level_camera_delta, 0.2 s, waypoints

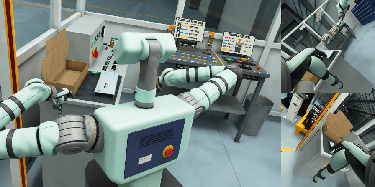R 104 634 1176, -16 99 4, -85 -16 51, 61, tips 13 -11 103, 13 89 104, 5 37 62. L -237 598 954, 17 92 35, -39 39 -83, 61, tips 13 11 103, 13 -89 104, 5 -37 62. Base. Camera 1676, 7 46 88, 99 -15 0

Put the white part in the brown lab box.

R450484485506477509501t500500500i500500500m500500501 L499501499500500500500t500500500i500500500m500500501 B500500500
